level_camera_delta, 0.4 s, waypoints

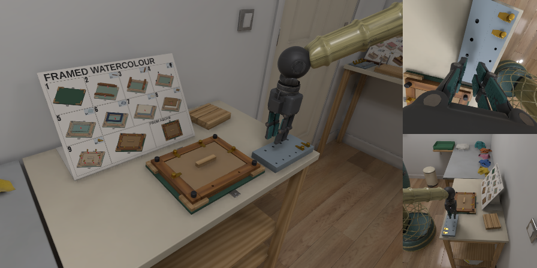R 263 431 720, 0 100 1, 62 1 -78, 23. Camera 1316, 3 52 85, 100 -5 0

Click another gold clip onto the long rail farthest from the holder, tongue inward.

R601509513500501499499
